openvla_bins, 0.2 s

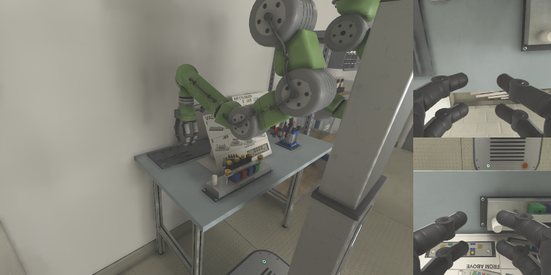R 343 -13 943, -5 92 40, -76 23 -61, 30, tips 18 -23 147, 18 23 147, -18 23 147, -18 -23 147. L -86 10 843, -5 92 40, 57 35 -74, 30, tips 19 23 147, 18 -23 147, -18 -23 146, -18 23 147. Base. Camera 551, 4 -92 -40

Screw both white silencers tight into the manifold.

128 128 127 128 128 128 62 128 128 128 128 128 128 128 128 128 128 128 128 128 128 127 128 128 128 59 128 128 128 128 128 128 128 128 128 128 128 128 92 137 127
